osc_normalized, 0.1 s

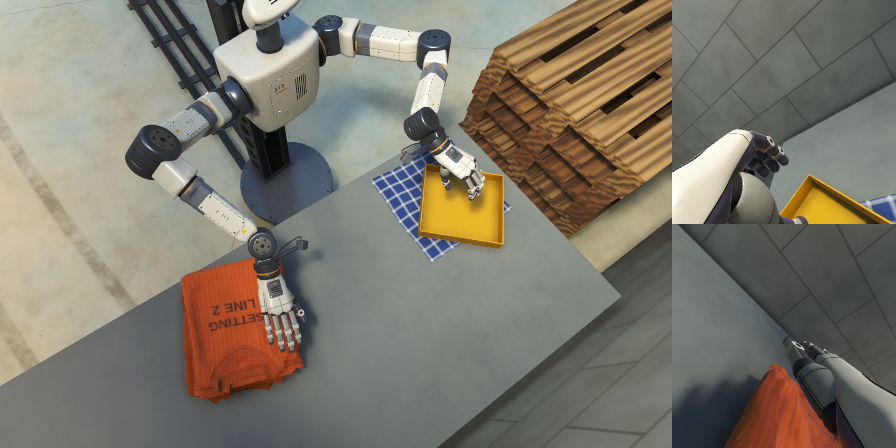R 640 -473 908, 19 -28 -94, 91 -30 28, 30, tips 56 104 74, 26 144 97, 4 153 102, -18 145 98, -39 123 85. L 728 113 1002, 42 5 -91, -90 -12 -42, 60, tips 15 -9 124, 21 -84 125, 4 -84 125, -12 -85 122, -28 -87 109. Base. Camera 881 -526 2006, -28 29 -91, 68 73 2

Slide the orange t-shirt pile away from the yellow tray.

[-0.034, 0.076, 0.003, -0.050, 0.074, -0.021, 0.38, 0.000, 0.000, 0.000, 0.000, 0.000, 0.000, 0.000, 0.000, 0.000, 0.000, 0.000, 0.000, 0.000, 0.000, 0.000, 0.000, 0.000, 0.000, 0.000, 0.000, 0.000, -0.26, 0.000, 0.000, 0.000, 0.000, 0.000, 0.000, 0.000, 0.000, 0.000, 0.000, 0.000, 0.000, 0.000, 0.000, 0.000, 0.000, 0.000, 0.000]
